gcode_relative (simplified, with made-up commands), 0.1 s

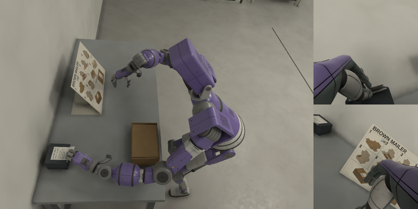R 504 -249 964, 0 0 -100, 100 0 0, 62, tips 15 8 125, 21 85 125, 4 85 125, -13 86 122. L 751 174 870, 69 -52 -51, -59 2 -81, 3, tips 16 -37 125, 21 -55 126, 4 -56 125, -13 -55 122. Base. Camera 456 792 2054, -12 -63 -77, -99 5 11

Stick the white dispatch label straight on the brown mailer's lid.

T1 G91 G1 X0.0 Y0.0 Z0.0 A0.0 B0.0 C0.0 S61.9
T2 G91 G1 X0.0 Y0.0 Z0.0 A0.0 B0.0 C0.0 S0.0
